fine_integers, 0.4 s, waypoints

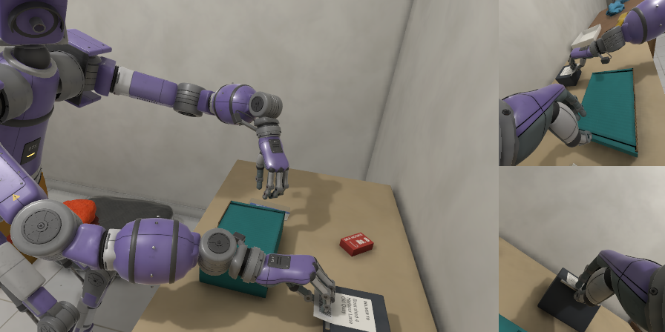R 811 -162 85, 66 3 -75, 75 3 66, 5, tips 15 36 125, 21 55 125, 4 56 126, -13 52 122. L 642 107 141, -11 -2 -99, -63 78 5, 30, tips 15 -24 125, 21 -69 126, 4 -69 125, -12 -70 122. Base. Camera 742 -653 591, -17 88 -45, 97 22 8
81138,-16203,8498,17681,18441,6923,485,1504,3572,12470,2088,5506,12503,439,5607,12582,-1255,5248,12194,64171,10733,14097,10142,-28531,-225,2995,1495,-2445,12451,2120,-6942,12586,425,-6938,12521,-1210,-7005,12169,0,0,0

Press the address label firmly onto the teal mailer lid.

81414,-16177,10319,17269,17993,7473,0,1516,4402,12222,2061,4899,12338,439,5429,12428,-1192,5054,12112,64211,10731,14086,10141,-28529,-228,3023,1472,-2427,12446,2117,-6877,12580,442,-7011,12522,-1215,-6975,12172,13,1,1
